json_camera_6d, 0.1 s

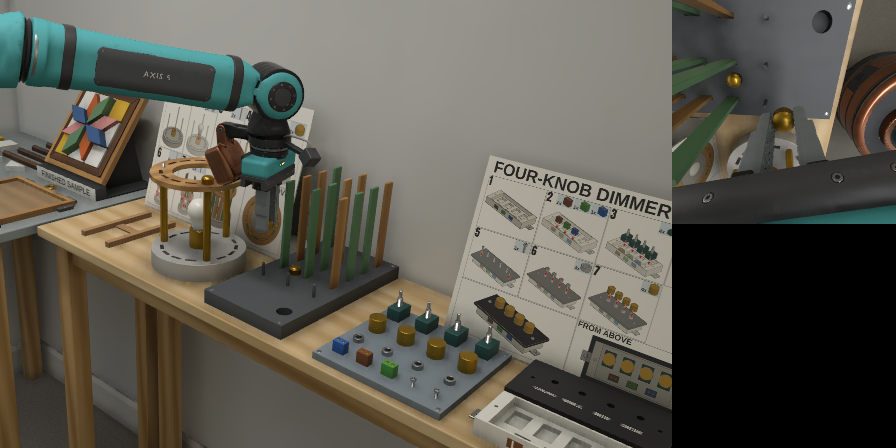R -119 -5 1292, -7 93 36, -37 31 -88, 21. Camera 619, 7 -93 -36
{"arm": {"position": [-0.119, -0.005, 1.292], "rotation": [0.925, 0.199, -0.324, -0.373, 0.307, -0.876], "gripper": 0.021}}

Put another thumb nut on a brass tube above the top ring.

{"arm": {"position": [-0.136, -0.066, 1.313], "rotation": [0.925, 0.200, -0.323, -0.373, 0.307, -0.876], "gripper": 0.011}}
